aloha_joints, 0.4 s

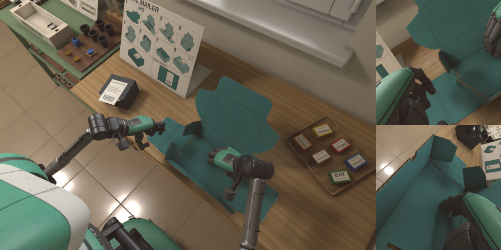R joints 44 24 -29 89 68 -87 -58, 520 -86 16, 4 2 -100, 2 100 2, 96, tips 15 -8 123, 21 106 124, 4 105 125, -13 107 122, -28 104 102. L joints 6 30 -5 137 30 -80 26, 441 159 73, 7 -25 -97, -99 12 -10, 29, tips 16 -16 107, 16 -77 108, 6 -44 75, -10 -40 66, -21 -39 60. Torso joints 204. Base. Camera 257 -258 870, 33 39 -86, 66 -75 -9
[0.113, 0.515, -0.095, 2.392, 0.527, -1.395, 0.456, 0.30, 0.016, -0.016, 0.107, 0.016, -0.077, 0.108, 0.006, -0.044, 0.075, -0.010, -0.040, 0.066, -0.021, -0.039, 0.060, 0.770, 0.412, -0.507, 1.552, 1.188, -1.511, -1.009, 1.00, 0.015, -0.008, 0.123, 0.021, 0.106, 0.124, 0.004, 0.105, 0.125, -0.013, 0.107, 0.122, -0.028, 0.104, 0.102, 0.204, 0.000, 0.000, 0.000]

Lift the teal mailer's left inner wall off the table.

[0.252, 0.664, -0.011, 2.066, 1.191, -1.261, -0.324, 0.30, 0.016, -0.016, 0.107, 0.015, -0.077, 0.108, 0.006, -0.044, 0.075, -0.010, -0.041, 0.066, -0.021, -0.039, 0.060, 0.775, 0.408, -0.521, 1.538, 1.175, -1.515, -1.007, 1.00, 0.016, -0.008, 0.123, 0.021, 0.106, 0.124, 0.004, 0.109, 0.126, -0.013, 0.107, 0.121, -0.028, 0.105, 0.102, 0.204, 0.000, 0.000, 0.000]
